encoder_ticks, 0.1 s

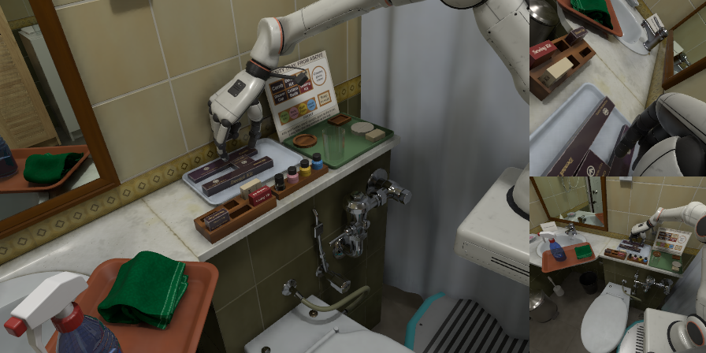R joints -16 33 79 25 56 -107, 709 298 55, 21 -3 -98, 14 99 0, 39, tips 22 24 176, 21 108 178, 9 62 105, -14 57 94, -30 55 85. Torso joints 390. Base. Camera -34 878 577, 63 -55 -55, -71 -69 -12
1866,2422,2950,2330,2690,829,39,22,24,176,21,108,178,9,62,105,-14,57,94,-30,55,85,390,0,0,2048

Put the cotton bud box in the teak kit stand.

1866,2422,2956,2338,2680,827,40,21,24,176,21,108,178,9,62,105,-14,57,93,-30,56,84,390,0,0,2048
